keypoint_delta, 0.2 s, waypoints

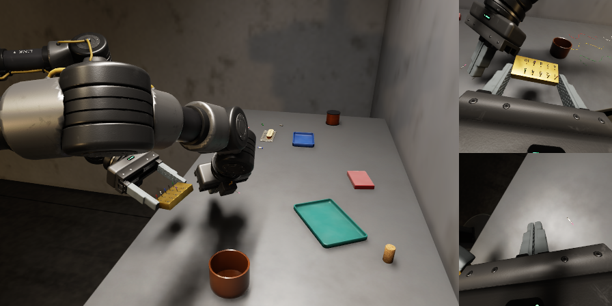R -45 436 732, -26 75 61, 92 -1 40, 1. L -137 389 639, 82 35 -46, -51 5 -86, 80. Camera 472, -1 42 91, 100 1 0

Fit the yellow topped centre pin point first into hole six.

R489475495525542438535543439 L499500500506498509496500492
